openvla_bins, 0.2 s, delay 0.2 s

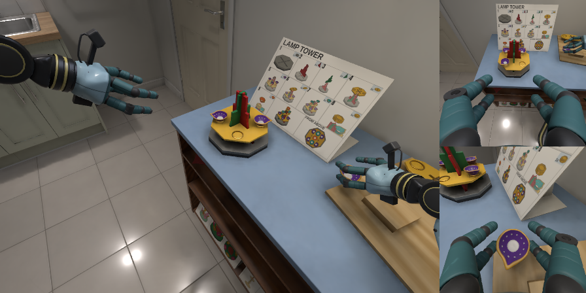R 363 61 584, -21 -16 97, 97 -18 18, 47, tips 19 -31 131, 19 32 131, -19 32 131, -19 -32 131. L -179 -119 480, 65 5 76, 60 57 -56, 64, tips 19 40 131, 19 -40 131, -19 -40 131, -19 40 131. Base. Head 3 45. Camera 1352, 0 -71 -71

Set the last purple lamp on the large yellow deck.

128 128 128 128 128 128 108 128 128 128 128 128 128 128 128 128 128 128 128 128 128 128 128 128 128 145 128 128 128 128 128 128 128 128 128 128 128 128 128 128 133 128 128
